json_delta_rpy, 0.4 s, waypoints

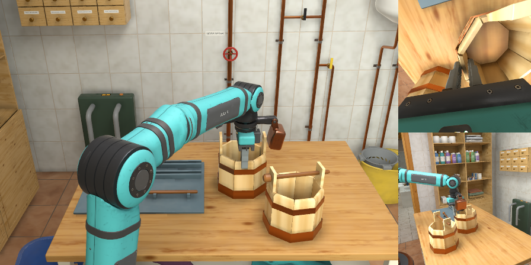R 662 -315 132, 0 0 -100, 100 8 0, 15. Camera -486 -275 829, 89 8 -46, 8 -100 -2

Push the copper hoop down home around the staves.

{"arm": {"position": {"x": 1.6, "y": 0.1, "z": 32.9}}}
